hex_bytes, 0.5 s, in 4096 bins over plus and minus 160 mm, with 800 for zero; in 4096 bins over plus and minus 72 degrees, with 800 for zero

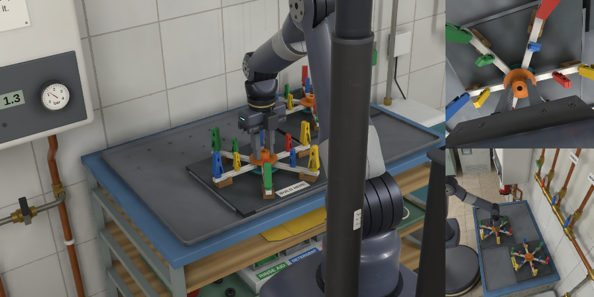R 58 707 1296, 0 100 -1, 83 1 56, 29. Base. Camera 772, -3 47 88, 100 6 0

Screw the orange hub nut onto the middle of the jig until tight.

7FD8048057F58075599A3800800800
